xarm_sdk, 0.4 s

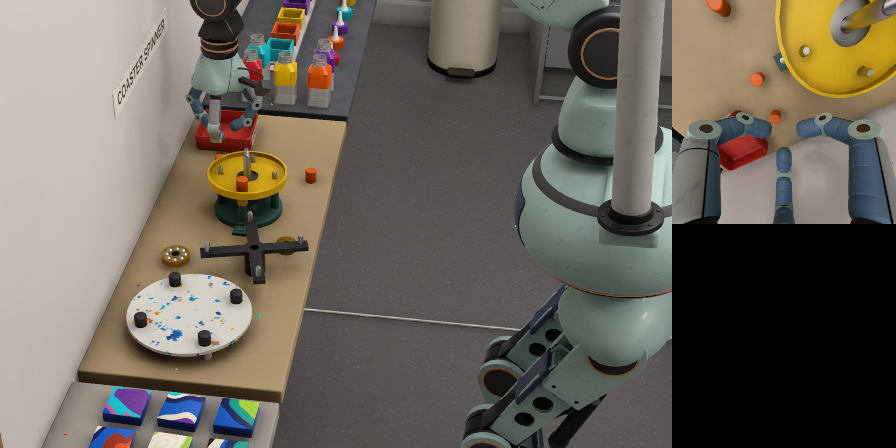R 582 29 883, 2 1 -100, 76 65 2, 31, tips 0 -23 132, 21 12 132, -21 12 133. Base. Camera -41 1542 1840, 22 -79 -57, -96 -28 2
arm.set_servo_cartesian([581.8, 29.5, 882.7, 179.0, 0.4, 130.4])
arm.set_gripper_position(188)
arm.move_thumb(0.0, -23.4, 132.5)
arm.move_index(20.6, 11.6, 132.5)
arm.move_middle(-20.9, 12.0, 133.0)
base.move(0.0, 0.0, 0.0)

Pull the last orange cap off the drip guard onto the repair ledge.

arm.set_servo_cartesian([539.0, 95.7, 935.1, 179.3, 0.3, 134.7])
arm.set_gripper_position(189)
arm.move_thumb(0.0, -23.3, 132.5)
arm.move_index(20.9, 11.8, 132.5)
arm.move_middle(-21.1, 11.6, 133.2)
base.move(0.1, 0.0, 0.0)
